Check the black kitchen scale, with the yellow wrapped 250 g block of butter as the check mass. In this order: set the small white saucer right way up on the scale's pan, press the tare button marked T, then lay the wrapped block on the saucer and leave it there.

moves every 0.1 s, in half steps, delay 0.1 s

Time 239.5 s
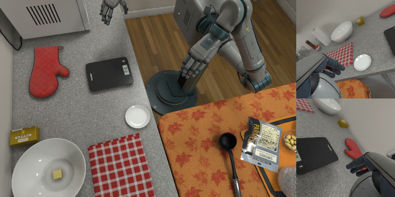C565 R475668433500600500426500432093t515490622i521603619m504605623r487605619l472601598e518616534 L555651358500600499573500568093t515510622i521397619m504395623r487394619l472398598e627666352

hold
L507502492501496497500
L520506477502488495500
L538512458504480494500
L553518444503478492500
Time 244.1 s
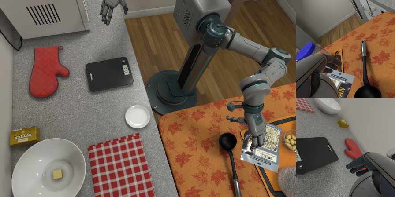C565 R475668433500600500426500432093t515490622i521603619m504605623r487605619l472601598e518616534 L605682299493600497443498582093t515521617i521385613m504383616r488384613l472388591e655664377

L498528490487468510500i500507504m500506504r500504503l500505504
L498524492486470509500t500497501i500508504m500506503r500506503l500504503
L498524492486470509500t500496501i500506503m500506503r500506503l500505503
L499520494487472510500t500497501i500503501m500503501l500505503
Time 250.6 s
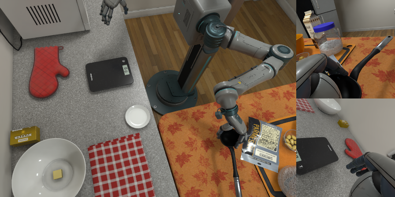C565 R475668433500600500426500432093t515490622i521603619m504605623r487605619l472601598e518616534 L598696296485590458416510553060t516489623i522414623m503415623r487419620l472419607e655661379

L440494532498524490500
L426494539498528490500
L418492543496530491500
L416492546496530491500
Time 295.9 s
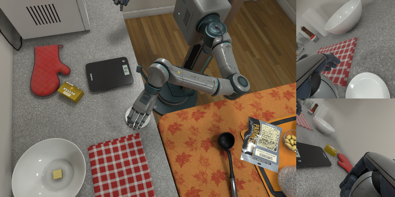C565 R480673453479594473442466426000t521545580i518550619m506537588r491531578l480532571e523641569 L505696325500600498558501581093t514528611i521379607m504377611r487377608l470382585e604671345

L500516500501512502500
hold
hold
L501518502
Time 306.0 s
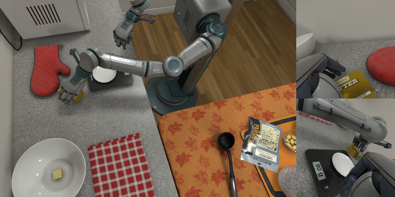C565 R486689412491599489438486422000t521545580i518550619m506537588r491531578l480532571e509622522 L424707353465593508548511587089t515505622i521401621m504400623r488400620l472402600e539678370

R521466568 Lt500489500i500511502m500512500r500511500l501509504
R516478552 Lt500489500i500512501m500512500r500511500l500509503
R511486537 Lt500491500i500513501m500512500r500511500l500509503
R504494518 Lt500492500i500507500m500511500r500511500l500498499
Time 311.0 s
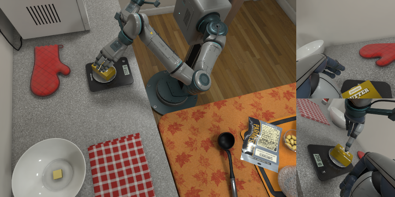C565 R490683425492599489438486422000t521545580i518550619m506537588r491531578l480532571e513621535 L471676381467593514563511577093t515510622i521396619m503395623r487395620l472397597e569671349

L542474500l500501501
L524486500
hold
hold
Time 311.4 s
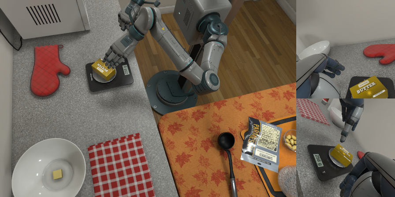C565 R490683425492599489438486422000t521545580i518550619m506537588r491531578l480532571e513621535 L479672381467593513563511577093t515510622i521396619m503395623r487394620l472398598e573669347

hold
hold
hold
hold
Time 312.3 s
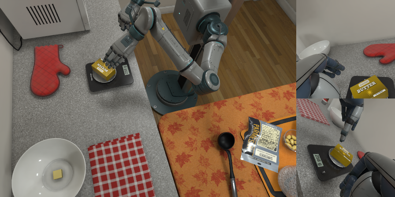C565 R490683425492599489438486422000t521545580i518550619m506537588r491531578l480532571e513621535 L478672381467594514563511577093t515510622i521396619m503395623r487394620l472399598e573669347

done
